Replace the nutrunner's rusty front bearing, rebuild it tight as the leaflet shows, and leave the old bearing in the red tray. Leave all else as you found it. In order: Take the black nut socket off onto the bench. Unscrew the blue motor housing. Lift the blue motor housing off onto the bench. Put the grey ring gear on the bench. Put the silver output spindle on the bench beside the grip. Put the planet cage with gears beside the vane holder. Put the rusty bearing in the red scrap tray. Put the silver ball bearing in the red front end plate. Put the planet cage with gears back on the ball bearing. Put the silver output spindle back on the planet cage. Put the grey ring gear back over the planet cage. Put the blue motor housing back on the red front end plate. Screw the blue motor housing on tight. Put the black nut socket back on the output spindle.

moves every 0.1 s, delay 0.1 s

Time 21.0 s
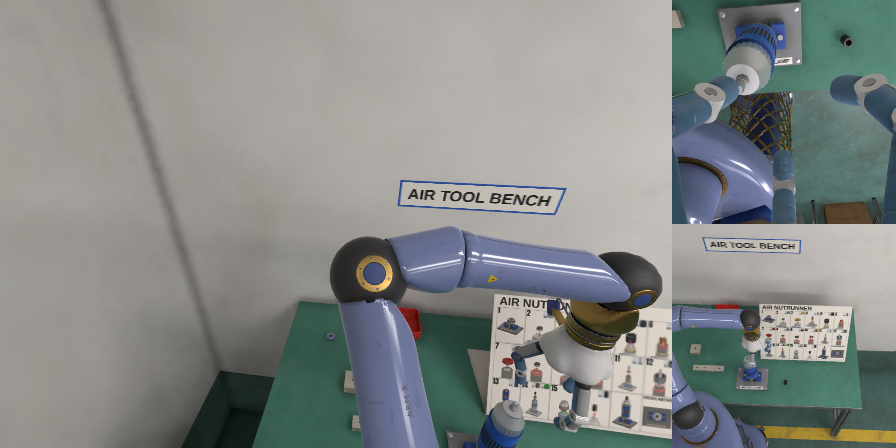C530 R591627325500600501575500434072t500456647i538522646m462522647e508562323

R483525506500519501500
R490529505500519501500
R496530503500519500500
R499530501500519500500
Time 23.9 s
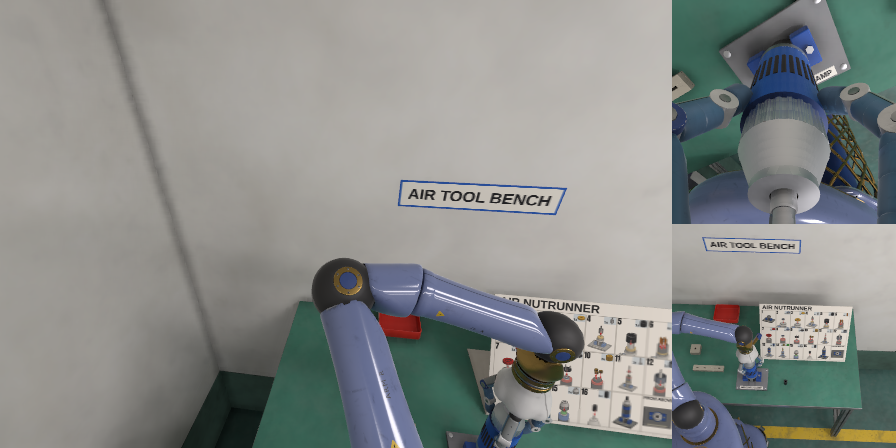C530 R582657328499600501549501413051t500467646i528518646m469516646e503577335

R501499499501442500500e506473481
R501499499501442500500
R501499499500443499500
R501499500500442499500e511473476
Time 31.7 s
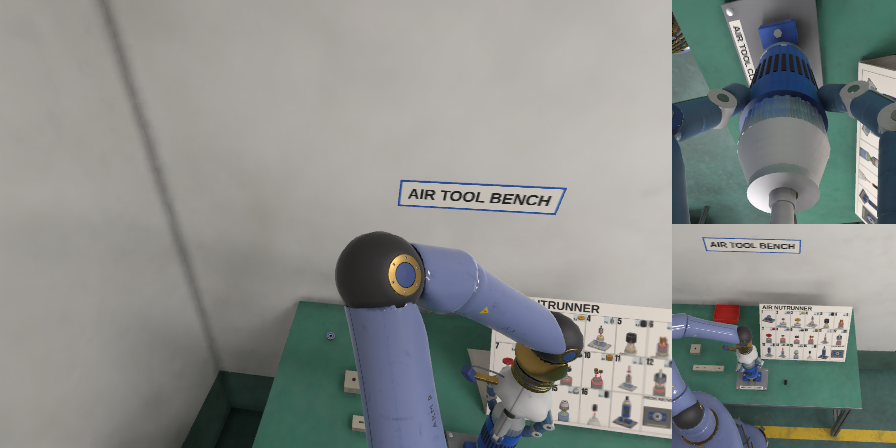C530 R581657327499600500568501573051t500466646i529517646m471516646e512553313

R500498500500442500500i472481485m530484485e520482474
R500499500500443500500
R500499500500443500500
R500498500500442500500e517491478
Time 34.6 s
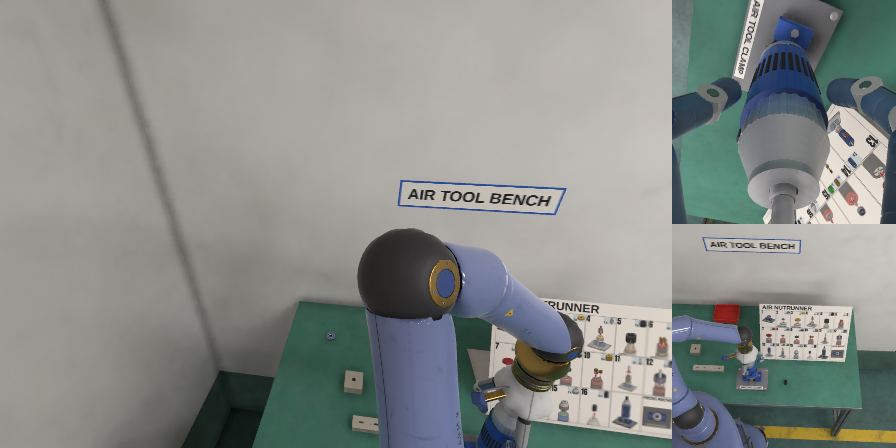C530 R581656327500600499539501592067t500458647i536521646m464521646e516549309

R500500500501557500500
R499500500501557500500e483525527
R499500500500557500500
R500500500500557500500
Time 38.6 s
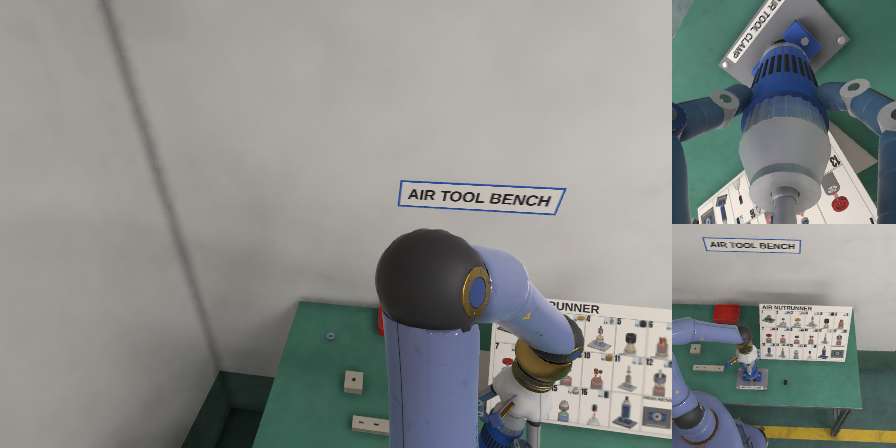C530 R581656327500600499482501598051t500467646i530516646m470517646e521545302

R500499500500442500500
R500499501500443500500e514494484
R500499501500442500500
R499499501500443500500
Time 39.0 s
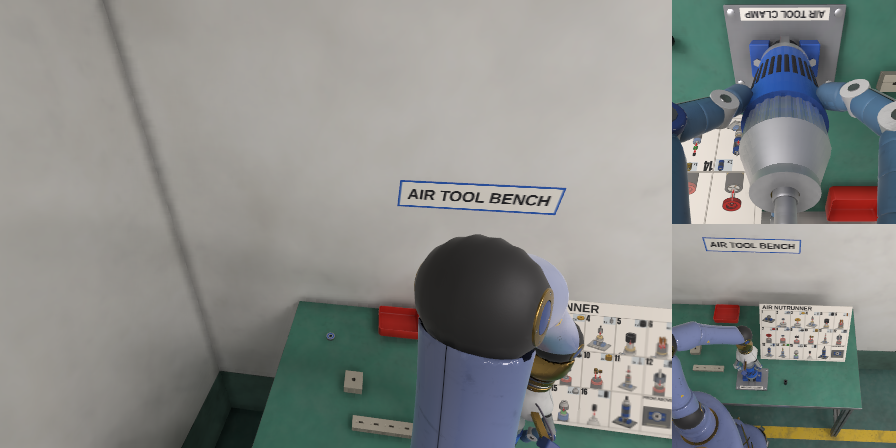C530 R581656327501600499415501552051t500467646i530516646m470517646e528542294

R499498500500447500500
R499498500500465500500
hold
R499499500500498501500i468483484m532485485
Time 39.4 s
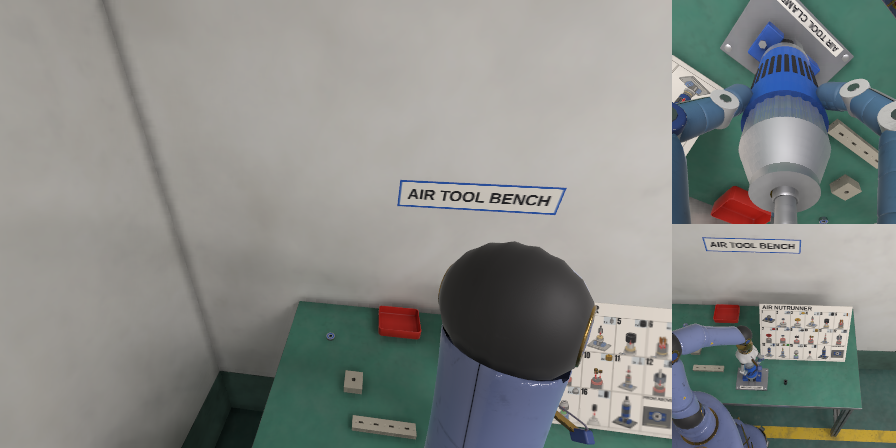C530 R581656327501600500400501493051t500467646i530516646m470517646e531541290

hold
hold
Rt500519493i475487489m525489490
R499499500500502500500t500507498i491495497m509496497
R499499499500505500500t500499500i501500500m499500500
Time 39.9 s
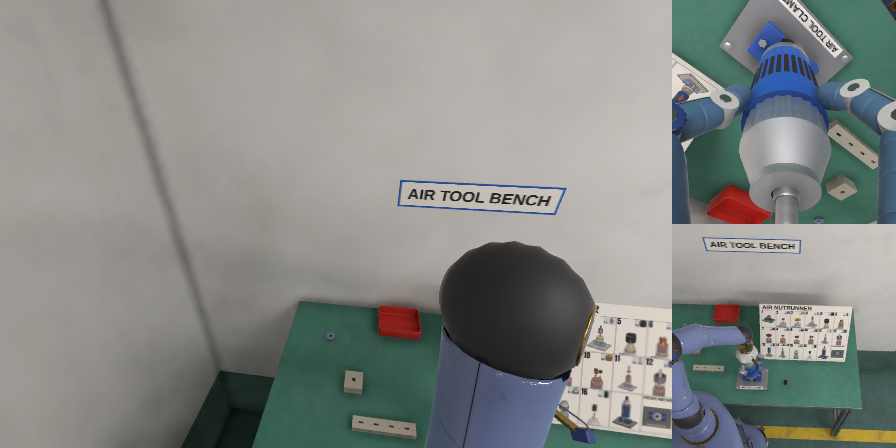C530 R581656327501600500400501493051t500467646i530516646m470517646e531541290

R499499499500510500500t500499500i501501500m499500500
R500499499500528500500t500499500i501501500m499501500e494501506
R500499500500546500500t500499500i501501500m499501500
R500500500500556500500t500495500i504503500m496502500
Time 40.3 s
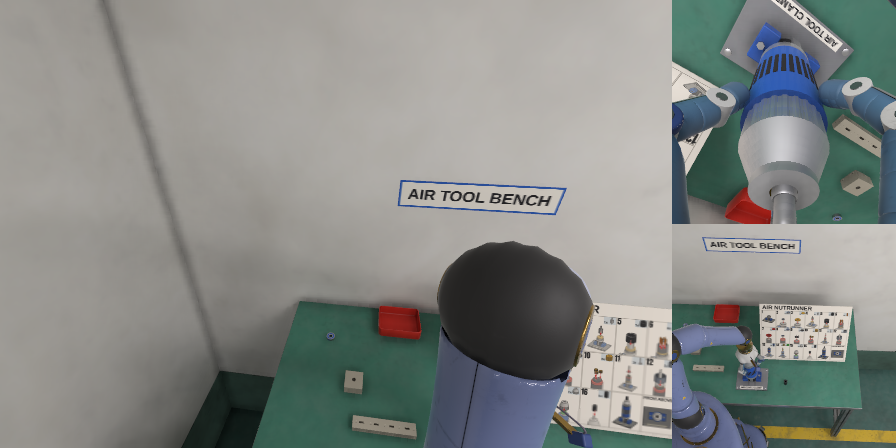C530 R581656327501600500401501511056t500464646i532517646m468518646e530541291

R500500500500557500500t500493500i504503500m494503500e488505513
R500500500500558500500i503503500m496502500
R499500500500558500500t500498500e483508519
R500500500500558500500
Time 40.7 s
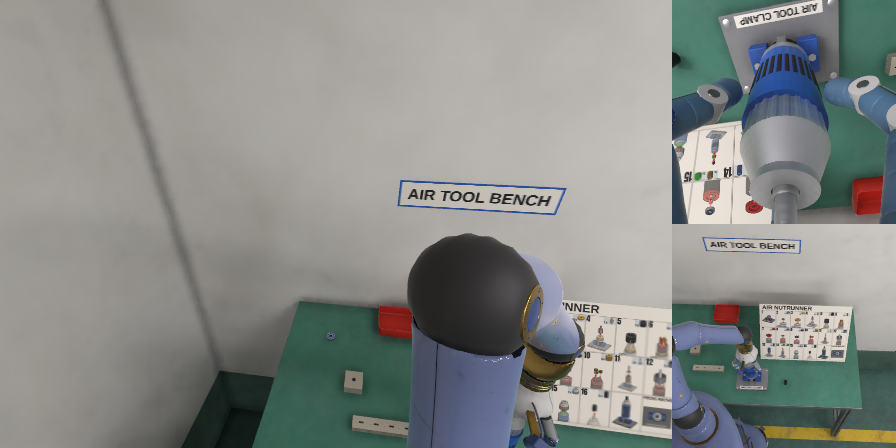C530 R581656327501600499440501580067t500458646i535520646m464521646e526542296

R500499500500558500500e481512524
R501499500500557500500
R501500500500558500500e480517528
R500501500500557500500
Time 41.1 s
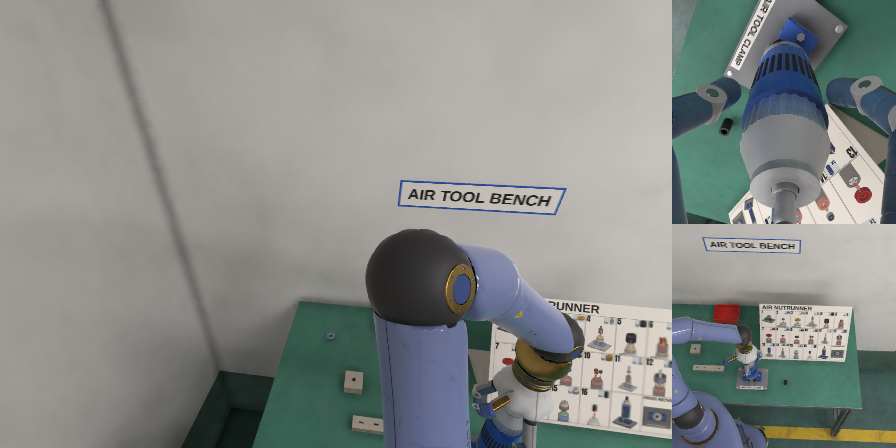C530 R581656327500600499519501598067t500458646i536521646m463521646e518547305

R500501500501557500500e481522528
R500500500501557500500
R500500500500558500500
R500500500500557501500e487527527
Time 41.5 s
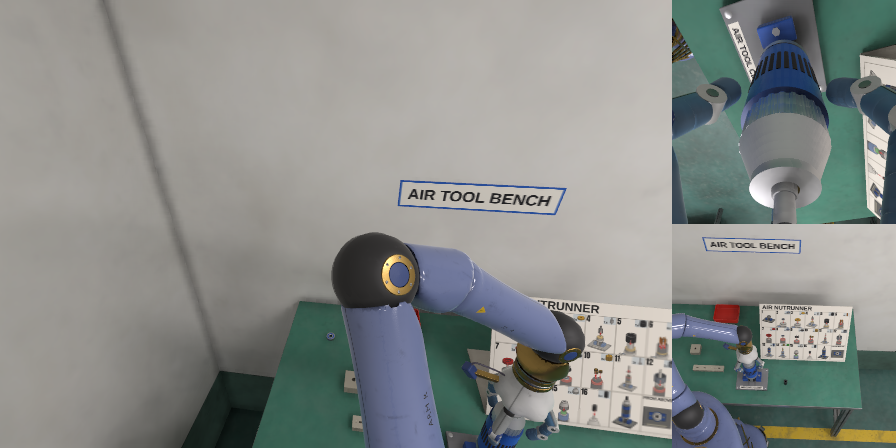C530 R581656327500600500586500552067t500458646i536521646m463521646e510556317

R500500500500557500500
R500500500500557500500
R500501500500558500500e492527522
R501501500501558500500
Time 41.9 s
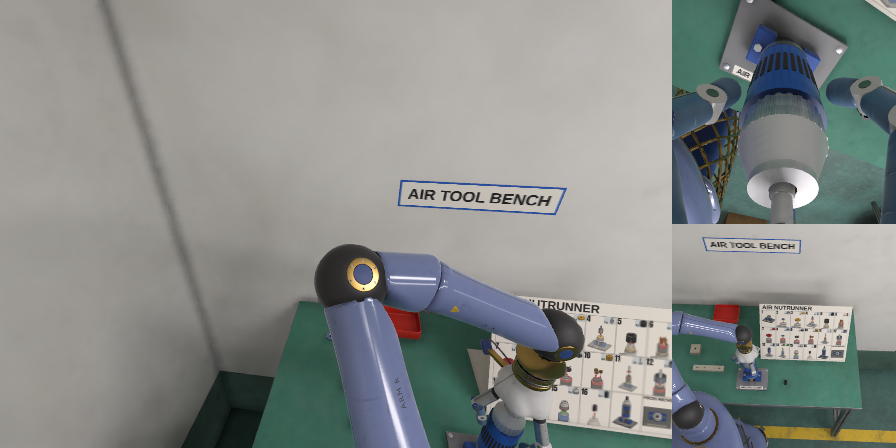C530 R581656327500600500596500472067t500458646i536521646m463521646e504567327

R500501500500557500500e495528519
R500500499500557500500
R500500500500558500500e497528516
R500500500501557500500
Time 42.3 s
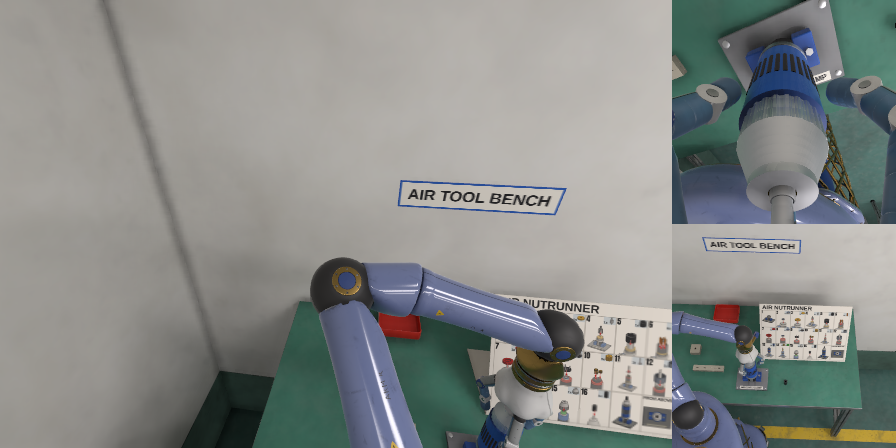C530 R582656327500600500543500410067t500458646i536521646m463521646e502579335

R500500500500553500500e500525513
R500500500500534500500
R500500500500513500500
hold
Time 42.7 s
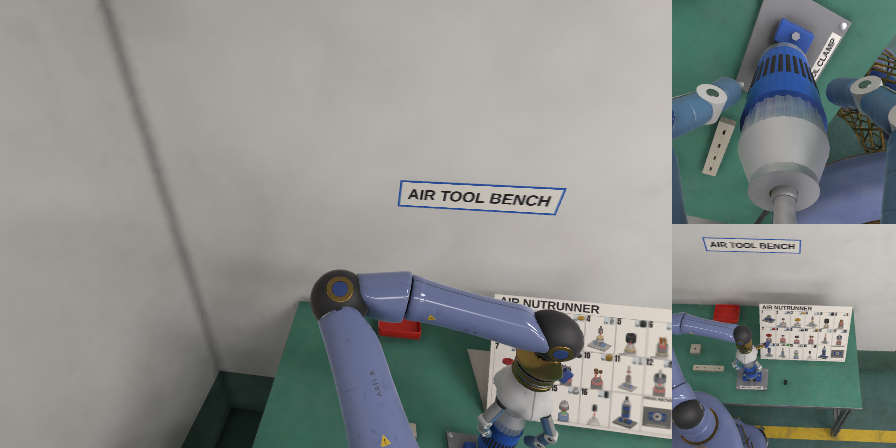C530 R582656327501600501475501403067t500458646i536521646m463521646e501588340

hold
Rt500503500i498499500m502499500
R500500501500499500500t500508500i493496500m507496500
R500500501500496500500t500512500i490494500m510494500
R500500500500491500500t500511500i490494500m510495500
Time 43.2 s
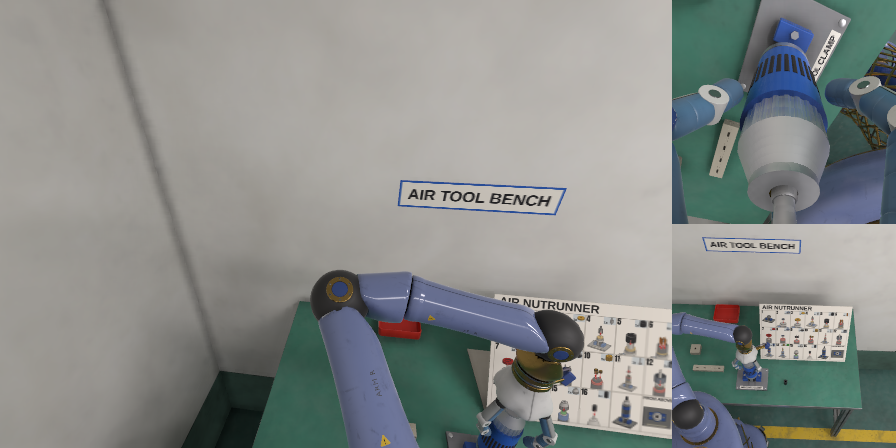C530 R582656327501600501474501404062t500461647i534520646m465520646e501588340

R500499500500473500500t500503499i495497499m505497499
R500500500500454500500t500513495i483490493m518491493e502480490
R500500500500444500500t500523490i472483485m529484486
R500500500500442500500t500525489i470482483m532483483e503475485
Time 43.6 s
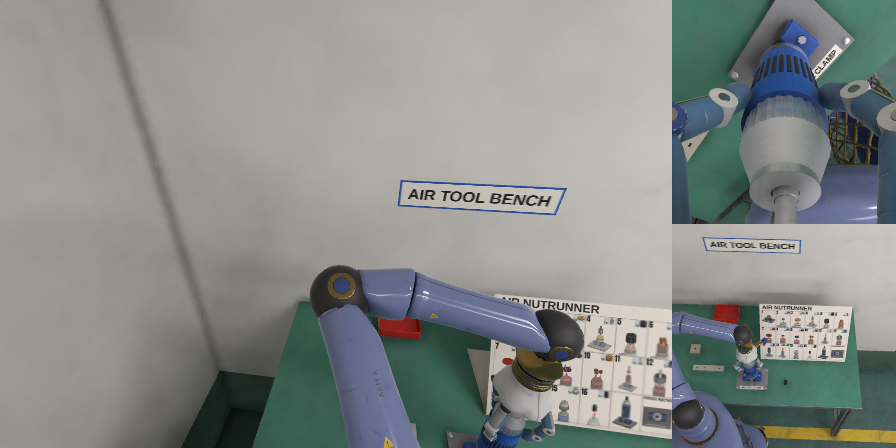C530 R582656328500600501510501401053t500466647i529518647m469517647e501583338

R500499499500442500500i471482484m531483484
R500499499500442500500e505473482
R500499499500442500500
R500499499500442500500i471483485e507473480
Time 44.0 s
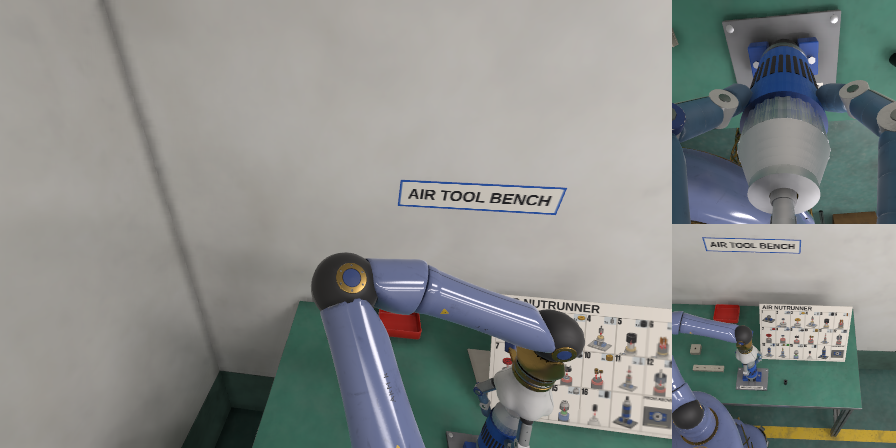C530 R581656328499600501580501441051t500467646i529517646m470517646e503572331

R500499499500442500500
R500499499500443500500
R500498499500443500500e512475475
R500499500500442500500
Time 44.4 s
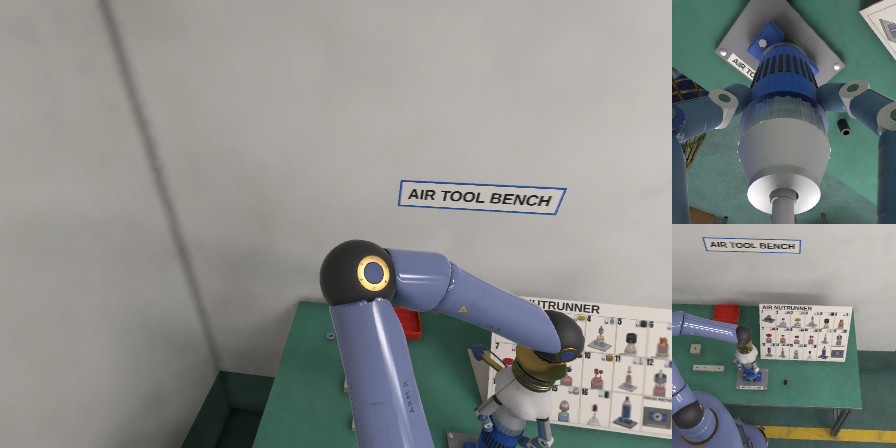C530 R581656327499600500598501519051t500467646i529516646m470517646e507560322

R500499500500443500500e515477474
R500499499500443500500
R500499499500443500500e519480473
R500499500500442500500
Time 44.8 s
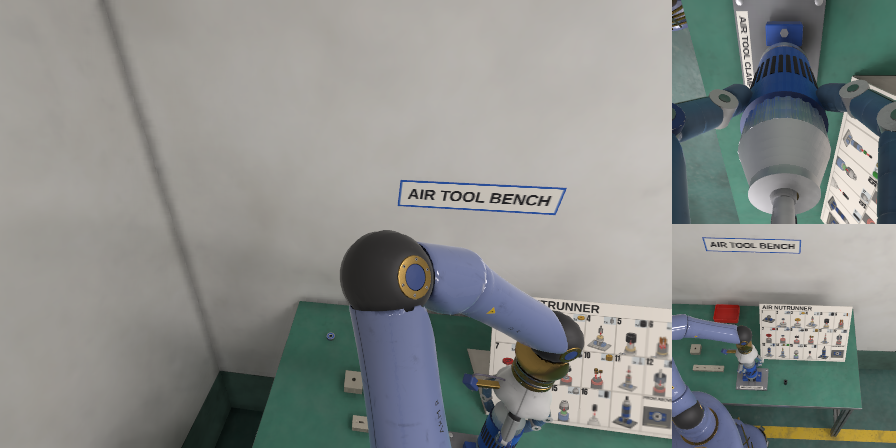C530 R581656327499600499552501585051t500467646i529517646m470517646e514551311

R500499500500442500500e520485475
R500498500500442500500
R500498501500443500500
R500498501500442500500e516492481
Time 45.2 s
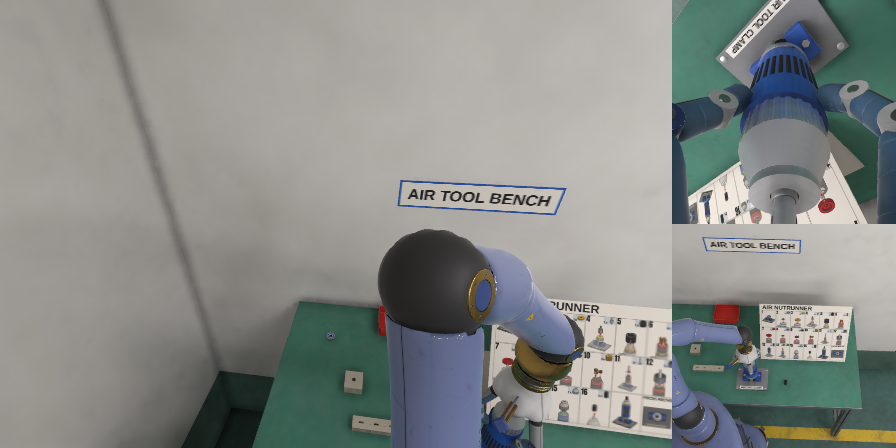C530 R581656327500600499471501596051t500467646i528517646m470517646e522544300

R500498501500442500500
R500498501500443500500
R500498500500443500500
R500498500500446500500
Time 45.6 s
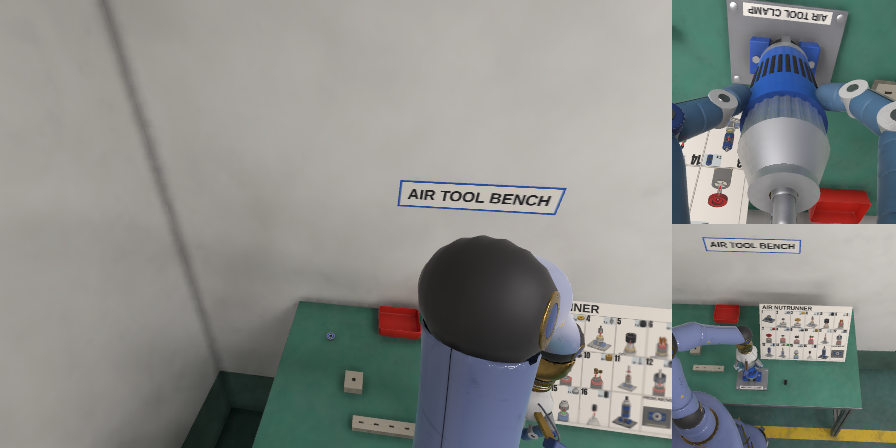C530 R581656327500600499410501543051t500467646i529516646m470517646e529541293

R500498500500465500500
hold
hold
hold
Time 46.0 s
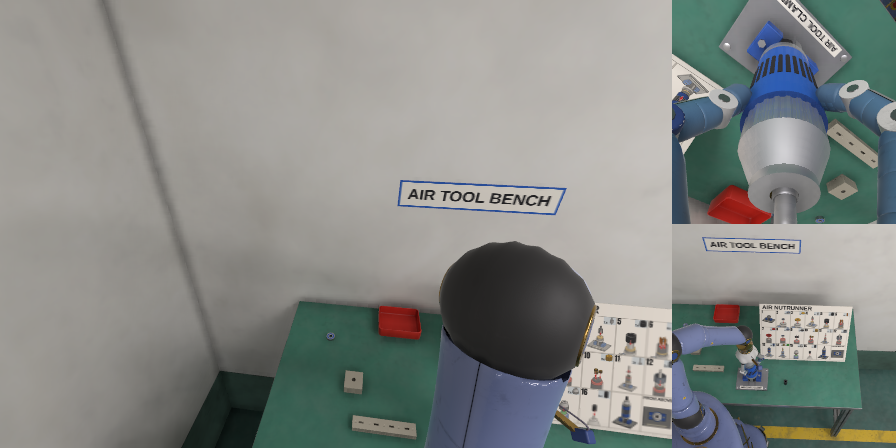C530 R581656327501600500400501493051t500467646i529516646m470517646e531541290

R500500500500500500500
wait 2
Rm529482485
Rt500515495i482489492m519488492
R499499500500501500500t500503499i497498499m503498499
R499498501500502500500t500499500i501500500m500501500
R499499501500504500500t500499500i501501500m499501500
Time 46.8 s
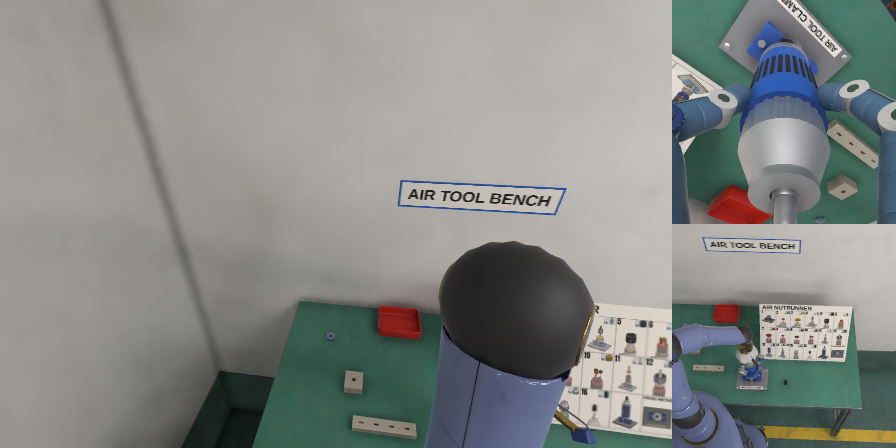C530 R581656327501600500400501494052t500466646i529516646m470517646e531541290

R499499500500514500500t500499500i501501500m499501500
R500500500500533500500t500499500i501502500m498501500
R500500500500549500500t500495500i505504500m495502500
R500500500500557500500t500494500e490503510
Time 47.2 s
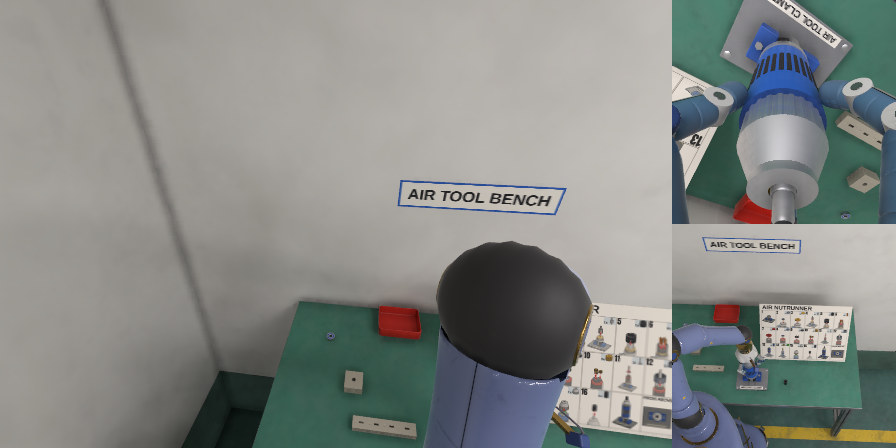C530 R581656327501600500401501517057t500463646i532518646m468519646e531541291

R500499500500558500500t500496500
R500499500500558500500
R500500500500558500500e485506517
R501500500500557500500
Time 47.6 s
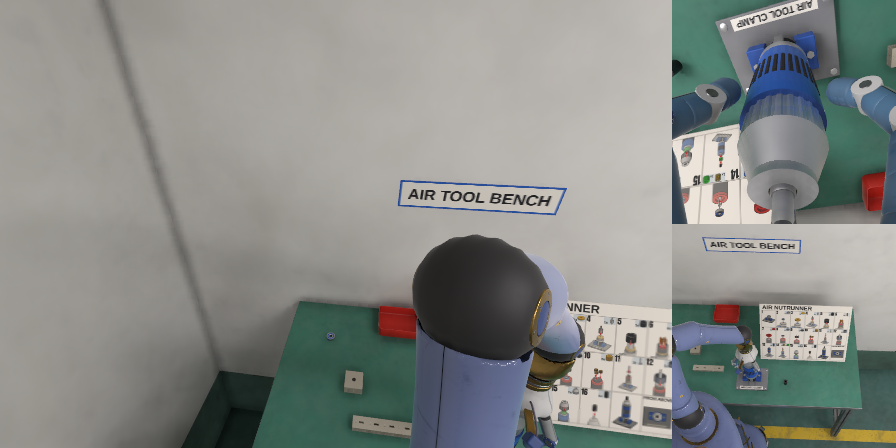C530 R581656327500600499446501584067t500458646i536521646m464520646e527542295

R501500501500557500500
R500500500500557500500e480514525
R500500500500557500500
R499500501500558500500m500500501
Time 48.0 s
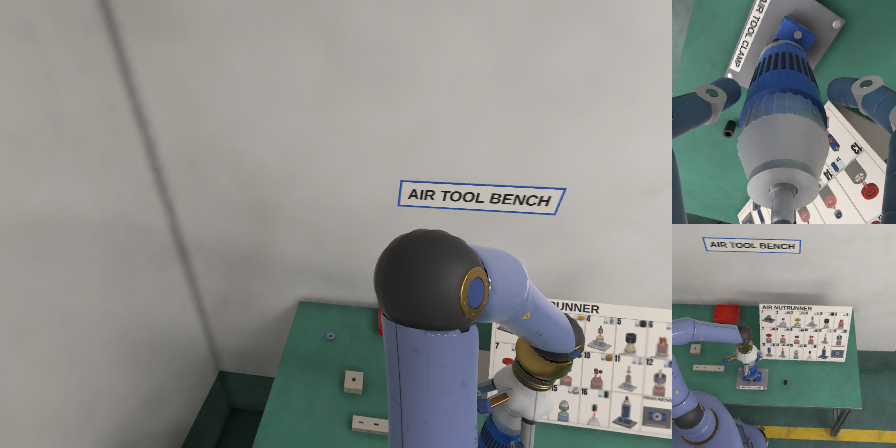C530 R581656327500600499525501597067t500458646i536521646m464521646e519546304

R500500500500557500500e480520528
R500500499500558500500
R500500500500558500500e483525528
R500500499500558500500
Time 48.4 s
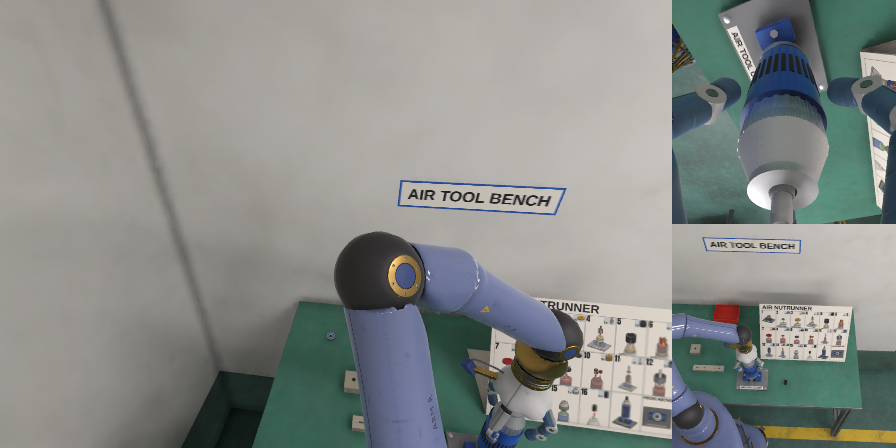C530 R581656328500600500589501546068t500458646i536521646m464521647e510554315

R500500499500557500500e487527525
R500500499501557500500
R501500500501557500500e491527523
R500500500500557500500
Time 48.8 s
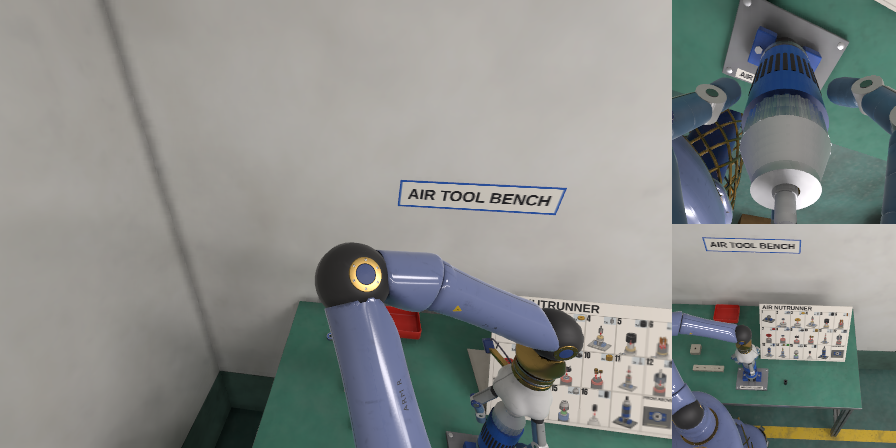C530 R581655327500600500594500466067t500458646i536521646m464521647e504565325

R500500501500557500500
R500500500500557500500e496528518
R500500500500557500500
R500500500500558500500e498528516
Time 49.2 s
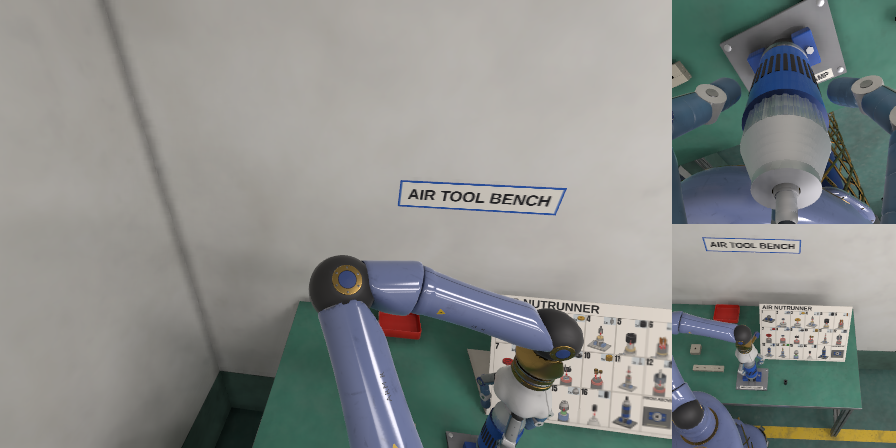C530 R581656328500600501538501408067t500458646i536521646m464521647e502577334

R500501500500549500500
R500501500501528500500
R500500500
hold
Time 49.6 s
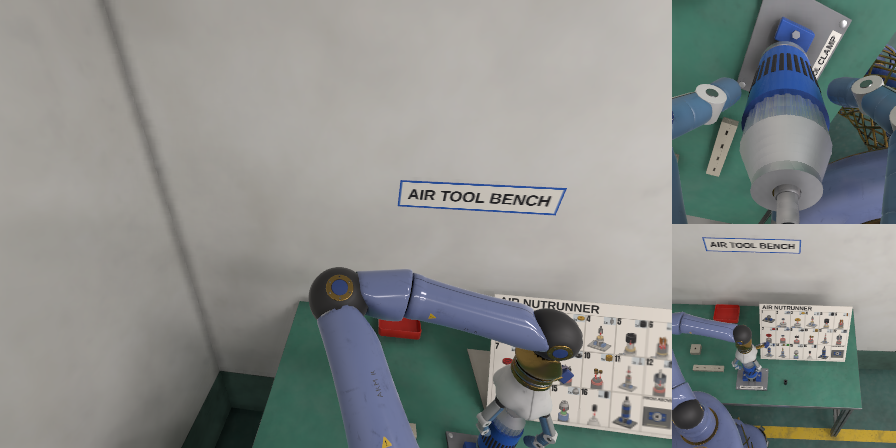C530 R581656327501600501474501403067t500458646i536521646m464521647e501586339

hold
Rt500504501i497498501m504498500
R500500500500498501500t500509501i492495501m509495500
R500500500500496501500t500512500i490494500m511494499
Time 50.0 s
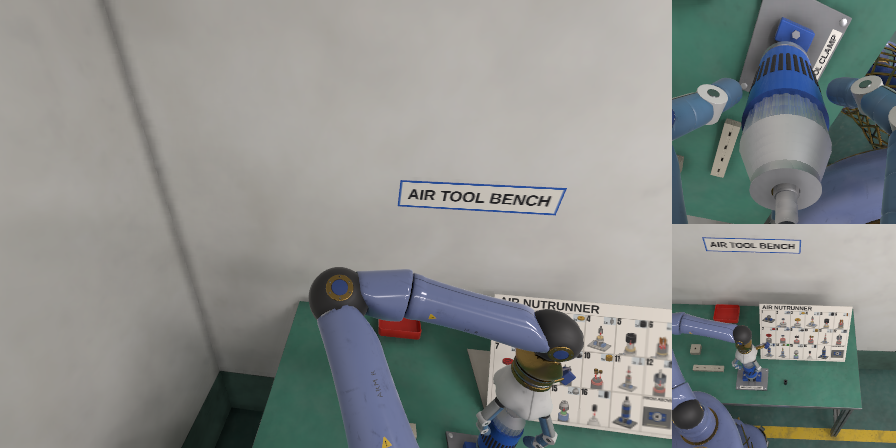C530 R581656327501600501473501404064t500460647i535520647m465520647e501585339

R501500500500491500500t500505500i496498500m503498500
R500499500500473499500t500507497i490494496m510495496e499492495
R500499500500454500500t500517493i478486490m523488490
R500500500499445500500t500526489i468480483m534482482
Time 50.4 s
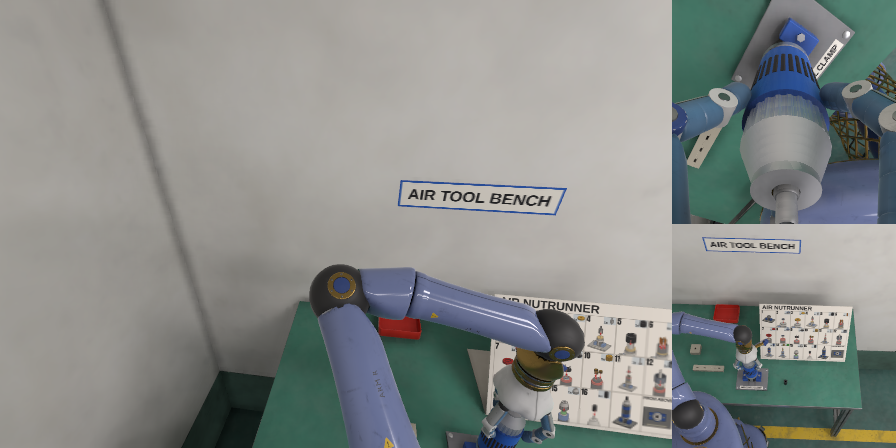C530 R581656327500600501501501400053t500466647i530519647m470517647e501583338

R500499500500443500500e503474484
R500499500500442500500i470480484
R500499500500442500500
R501498500500443500500m533484483e507473480
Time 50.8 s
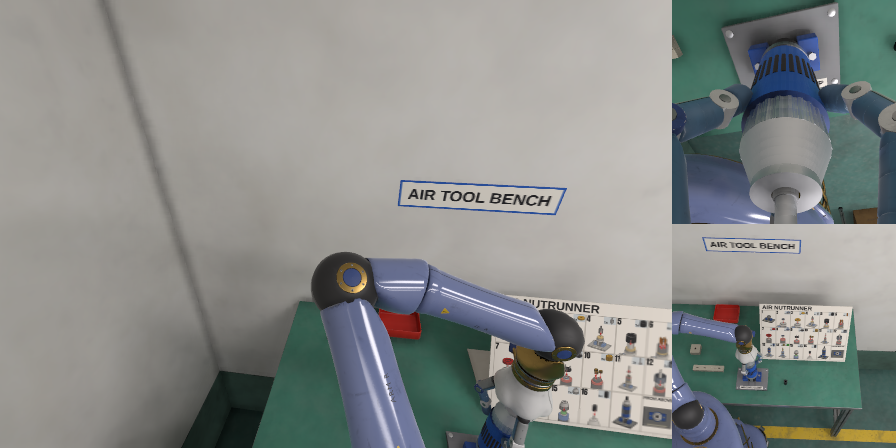C530 R581656328499600500574501432051t500467646i529518646m470516646e503573331

R501499500500442500500
R501499500500443500500
R500498500501443500500e512474475
R500498500500443500500
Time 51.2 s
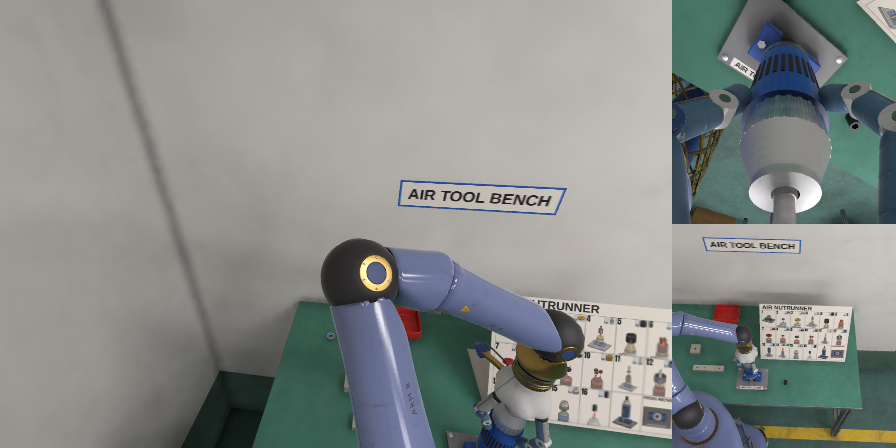C530 R581656327499600500600501499051t500467646i529518646m471516646e507561322

R500498500500443500500
R500498501500442500500i471479484e518477472
R500498501500442500500
R500499501500443500500
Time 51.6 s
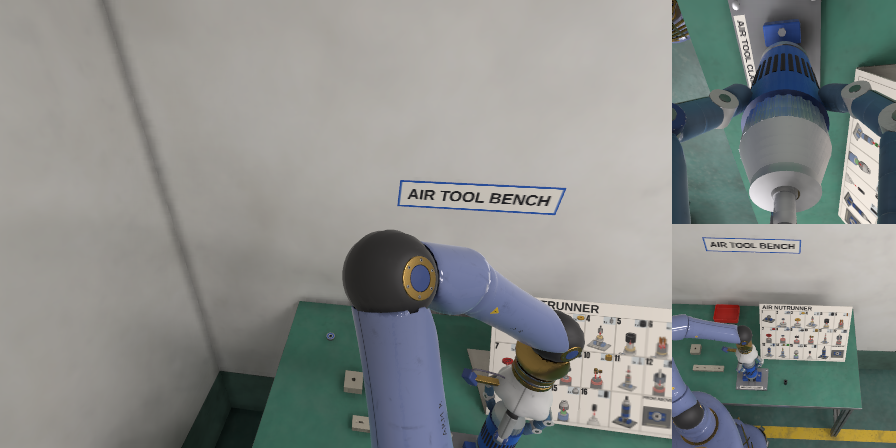C530 R581656327499600499561501580051t500467646i529518646m471516646e513551311

R500499500500443500500e520484473
R499498501500443500500
R499498501500442500500e518489477
R499498501500443501500
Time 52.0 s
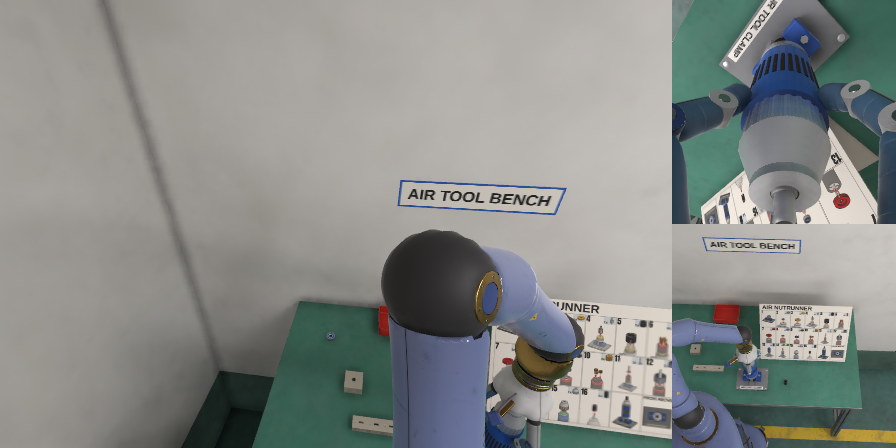C530 R581656327500600499482501598051t500467646i530517646m471516646e522544300

R499498501500443500500
R499498500500442500500
R499498500500442500500m532485484e510497489
R499499500500443500500
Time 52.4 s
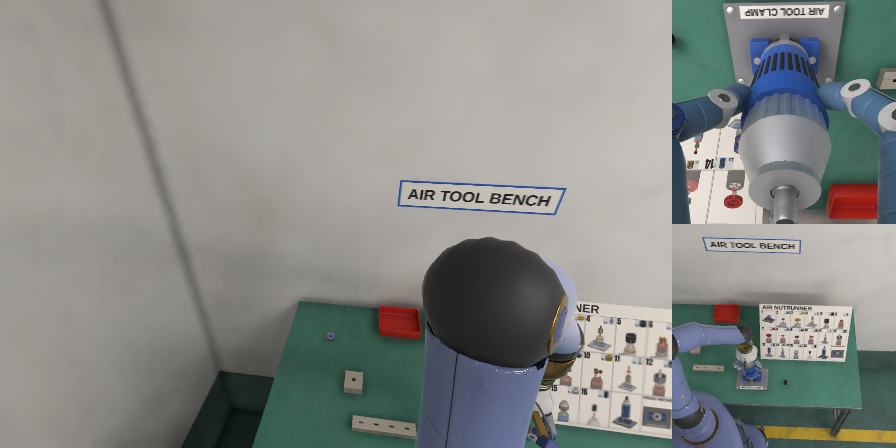C530 R581656327501600500415501553051t500466646i530517646m472516646e529541293

R499499499500443500500
R499499499500443500500
R499498499499446500500
R500496498500465500500
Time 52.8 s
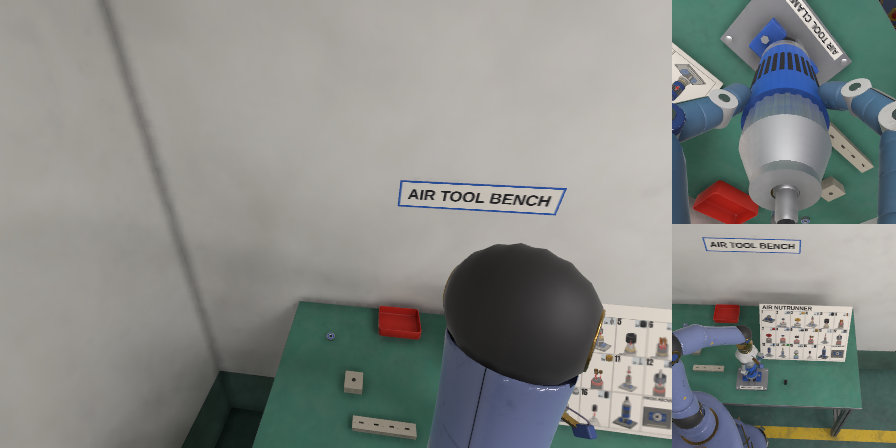C530 R581656327501600500403501474051t500466646i530517646m472516646e532540289

R500495498
R500495499
R500495500
R500496500i468481483m530483484
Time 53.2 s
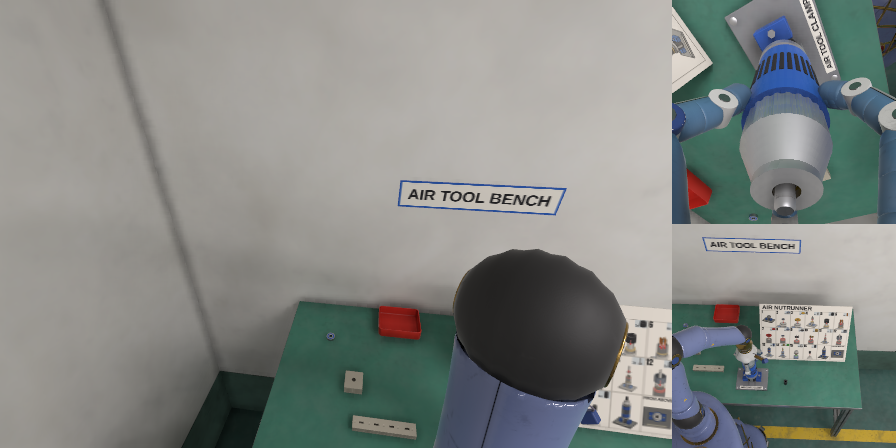C530 R581654327501600501411501455051t500467646i531517646m473517646e533540286

hold
hold
hold
R501484500
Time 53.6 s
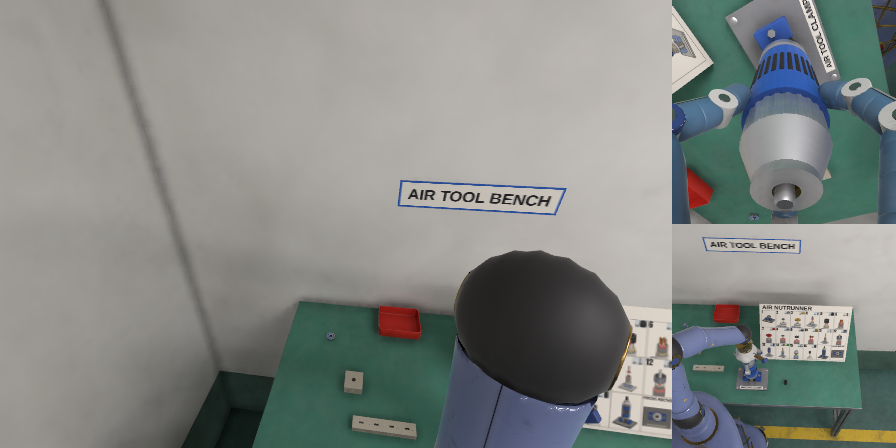C530 R581654327501600501411501455051t500467646i531517646m472517646e533540286

R501468499
R501454498500504500500
R500447499499509500500
R501442500499512501500t500525490i469483484m529483484
